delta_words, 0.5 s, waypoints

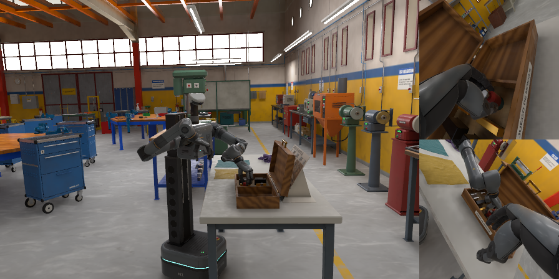R -50 383 1814, 1 100 0, 93 -1 38, 60, tips 17 9 124, 27 85 125, 6 85 125, -13 40 67. L 209 561 1880, 5 100 -5, -67 7 74, 23, tips 17 -25 123, 25 -65 125, 6 -65 124, -13 -42 57. Base. Camera 1429, 0 15 99, 100 3 0

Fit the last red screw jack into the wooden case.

R right 0 close 1t500500500i500500500r500500500 L left 1 down 11 away 1 close 15t504473491i499515495m500511495r500501501 B500500500
